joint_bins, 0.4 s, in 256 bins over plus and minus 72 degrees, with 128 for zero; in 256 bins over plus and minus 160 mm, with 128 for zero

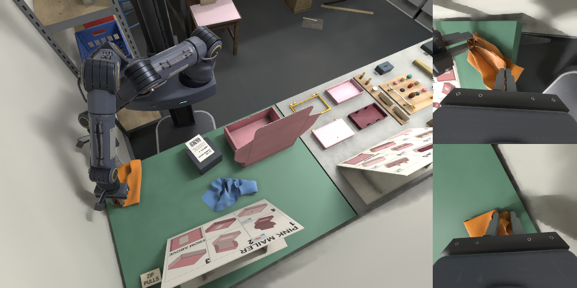R joints -23 65 -47 85 21 30 -5, 580 -275 846, 18 -20 -96, -21 -96 16, 24. L joints -50 90 26 62 94 -73 -147, 414 -271 855, 61 16 -78, -75 -21 -63, 2. Torso joints 562. Base. Camera 857 116 1754, -45 6 -89, 19 98 -3

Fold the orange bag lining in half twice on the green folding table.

125 124 129 122 118 138 138 55 128 128 128 128 128 128 128 12 129 128 128 128
